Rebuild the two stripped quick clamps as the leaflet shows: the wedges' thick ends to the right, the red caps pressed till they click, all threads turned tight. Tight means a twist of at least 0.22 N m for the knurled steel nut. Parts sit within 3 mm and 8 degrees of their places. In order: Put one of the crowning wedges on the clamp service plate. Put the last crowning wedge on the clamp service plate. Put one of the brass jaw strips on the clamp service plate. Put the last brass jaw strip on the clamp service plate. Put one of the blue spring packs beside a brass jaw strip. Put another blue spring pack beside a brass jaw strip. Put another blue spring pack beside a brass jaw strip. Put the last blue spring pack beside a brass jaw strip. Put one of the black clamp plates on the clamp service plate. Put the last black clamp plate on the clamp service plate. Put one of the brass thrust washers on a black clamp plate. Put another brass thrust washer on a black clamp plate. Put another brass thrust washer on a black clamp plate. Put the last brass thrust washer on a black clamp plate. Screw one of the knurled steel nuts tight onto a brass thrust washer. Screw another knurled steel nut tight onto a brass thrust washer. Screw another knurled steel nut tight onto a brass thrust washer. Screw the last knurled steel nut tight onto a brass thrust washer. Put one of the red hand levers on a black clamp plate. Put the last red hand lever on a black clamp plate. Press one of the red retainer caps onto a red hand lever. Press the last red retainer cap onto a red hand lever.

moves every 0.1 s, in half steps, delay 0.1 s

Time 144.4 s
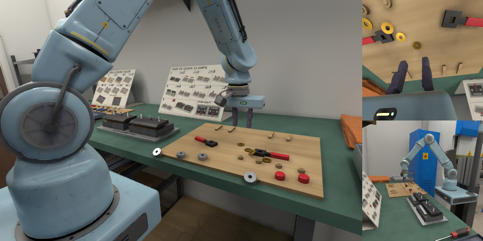C517 R545553397500600500416500555032e501442363

R500524498
R500538498
R500546498
R500542500
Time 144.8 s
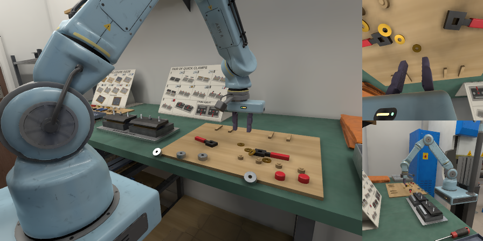C517 R545558397500600500416500555032e504444365

R500528500
R500514500
hold
R500500500
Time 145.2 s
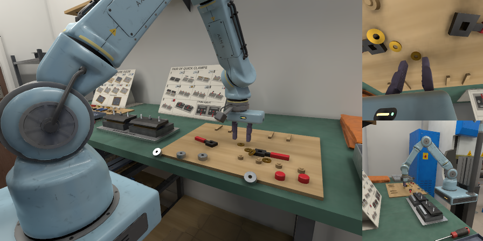C517 R545565397500600500416500555032e507448367

hold
hold
R500508498502500498500
R503516496
R503522496
